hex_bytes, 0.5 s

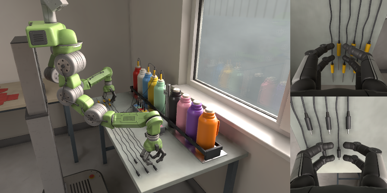R 32 764 905, 0 100 0, 91 0 41, 20, tips 19 -18 130, 18 18 131, -18 18 131, -18 -18 131. L -308 746 1653, 0 100 0, -91 0 -41, 20, tips 19 18 147, 18 -19 147, -18 -18 146, -18 19 146. Base. Camera 791, 0 39 92, 100 1 0

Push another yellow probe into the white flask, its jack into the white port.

7FA80D8787F5805800D6B80080080080080080080080080080080080080E80B8848147F37E5D6B800800800800800800800800800800800800800800800
